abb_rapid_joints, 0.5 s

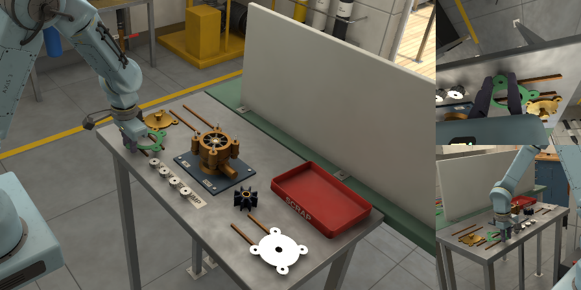R joints 18 24 28 127 -30 38 16, 443 36 23, 0 0 -100, 0 100 0, 26. Torso joints 478. Base. Camera 31 -811 717, 52 61 -60, 78 -63 4
MoveAbsJ [17.8,23.8,28.4,127.4,-30.4,38.4,15.9], vmax, fine, tool0;
g_MoveTo 25.9;
Set_torso [478.3];
Set_base [0.0,0.0,0.0];

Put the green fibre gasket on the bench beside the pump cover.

MoveAbsJ [16.9,24.8,27.4,127.9,-31.1,36.6,17.5], vmax, fine, tool0;
g_MoveTo 36.1;
Set_base [0.1,0.0,0.0];
